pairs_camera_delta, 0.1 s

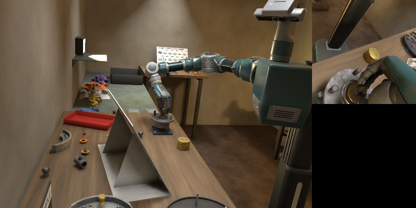R 38 32 1384, -8 95 29, 62 28 -73, 18, tips 15 30 124, 24 64 125, 7 64 125, -10 40 63, -21 39 57. Base. Camera 555, 8 -95 -29

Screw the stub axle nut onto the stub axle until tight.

position x=+2 y=-1 z=+1 rotation rx=-2.4 ry=+27.1 rz=+8.3 grip=-15 thumb thumb_x=+1 thumb_y=+16 thumb_z=-5 index index_x=-1 index_y=-8 index_z=-2 middle middle_x=+0 middle_y=-8 middle_z=-3 ring ring_x=+0 ring_y=+0 ring_z=-2 little little_x=+1 little_y=+0 little_z=-2 | base forward=+0 left=+0 turn_left=+0.0
